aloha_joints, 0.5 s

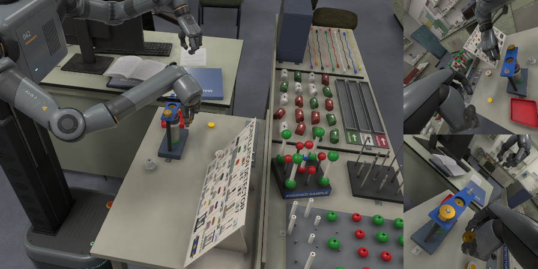R joints 51 19 -36 76 74 -80 -50, 599 25 185, 0 0 -100, -9 100 0, 22, tips 17 26 123, 25 64 125, 6 63 124, -13 41 58. L joints 17 59 -1 118 74 -80 -6, 546 292 312, 0 0 -100, -77 64 0, 11, tips 17 -27 107, 26 -65 109, 6 -44 75, -13 -40 66. Torso joints 752. Base. Camera 814 -923 958, -13 74 -66, 98 18 2
[0.294, 1.036, -0.023, 2.059, 1.299, -1.393, -0.113, 0.11, 0.017, -0.027, 0.107, 0.026, -0.065, 0.109, 0.006, -0.044, 0.075, -0.013, -0.040, 0.066, 0.885, 0.329, -0.634, 1.323, 1.286, -1.403, -0.871, 0.23, 0.017, 0.026, 0.123, 0.025, 0.064, 0.125, 0.006, 0.063, 0.124, -0.013, 0.041, 0.058, 0.752, 0.000, 0.000, 0.000]

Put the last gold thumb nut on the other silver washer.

[0.293, 1.036, -0.022, 2.059, 1.300, -1.393, -0.113, 0.12, 0.017, -0.026, 0.107, 0.025, -0.065, 0.109, 0.006, -0.044, 0.074, -0.013, -0.040, 0.066, 1.005, 0.217, -0.664, 1.393, 1.323, -1.507, -0.781, 0.07, 0.018, 0.037, 0.120, 0.024, 0.058, 0.123, 0.006, 0.058, 0.122, -0.013, 0.041, 0.058, 0.752, 0.000, 0.000, -0.001]
